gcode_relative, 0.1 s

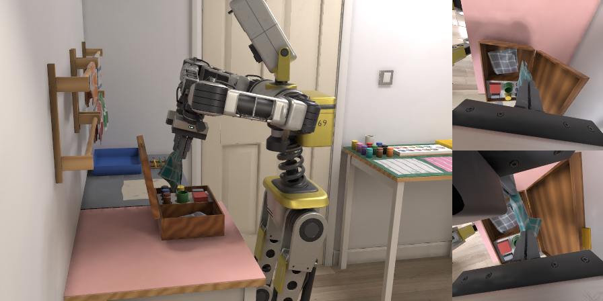R 367 -116 290, 25 10 -96, 97 -4 24, 2. L 360 -26 289, 23 -14 -96, 97 -5 24, 2. Base. Camera 572 1535 716, -22 -94 -25, -98 22 2

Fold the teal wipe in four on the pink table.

T1 G91 G1 X0.8 Y13.5 Z8.7 A0.0 B-0.1 C0.3 S0.0
T2 G91 G1 X0.6 Y12.2 Z8.6 A0.0 B0.0 C0.0 S0.0
